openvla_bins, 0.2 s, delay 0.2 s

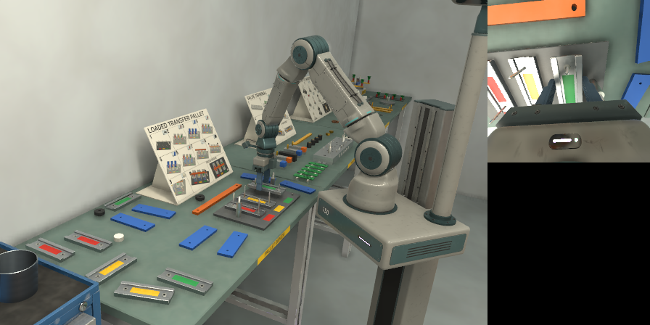R 73 86 1717, -6 94 33, 46 -27 85, 52. Base. Camera 691, 7 -94 -33

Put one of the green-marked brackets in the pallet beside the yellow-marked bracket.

128 132 129 128 128 128 97 128 128 128
